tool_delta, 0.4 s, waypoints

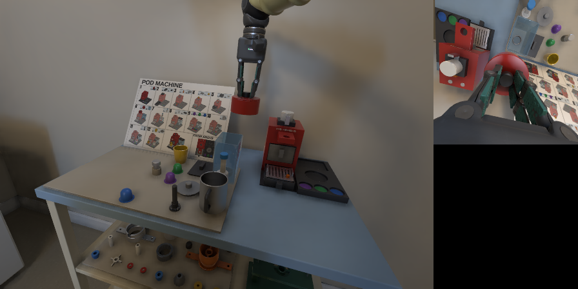R 102 70 643, 0 100 0, -97 0 25, 26. Camera 341, 2 38 93, 100 -7 0

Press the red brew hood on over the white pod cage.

R469372475501499500489
